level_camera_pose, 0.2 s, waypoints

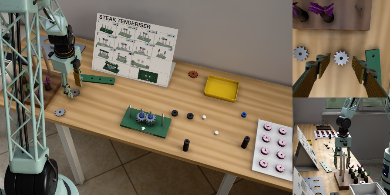R -348 1225 1067, 0 100 -1, 42 0 91, 71. Base. Camera 1265, 1 77 64, 100 -1 0
R413806517500600499542500591071 B500500500

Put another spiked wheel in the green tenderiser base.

R413809517500600500542500591071
